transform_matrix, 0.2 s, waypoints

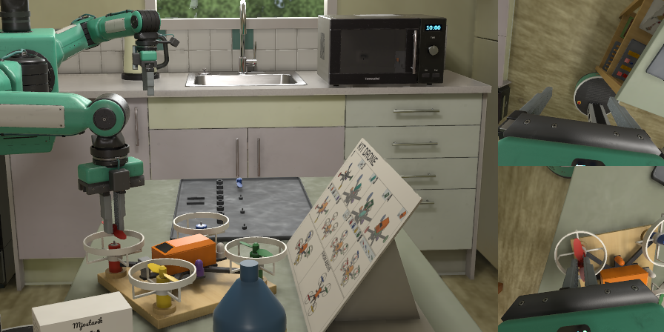R 232 -699 908, 0 1 -100, 94 35 0, 12. L 417 276 1024, 0 0 -100, 0 -100 0, 110. Base. Camera 158 -2013 1341, 24 94 -24, 97 -25 -1
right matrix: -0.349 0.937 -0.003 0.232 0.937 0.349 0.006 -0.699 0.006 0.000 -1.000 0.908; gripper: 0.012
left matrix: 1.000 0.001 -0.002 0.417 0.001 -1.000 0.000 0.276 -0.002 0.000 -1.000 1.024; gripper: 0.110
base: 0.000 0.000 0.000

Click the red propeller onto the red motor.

right matrix: -0.351 0.936 -0.004 0.233 0.936 0.351 0.005 -0.699 0.006 -0.002 -1.000 0.904; gripper: 0.000
left matrix: 1.000 0.001 -0.002 0.417 0.001 -1.000 -0.001 0.277 -0.002 0.001 -1.000 1.023
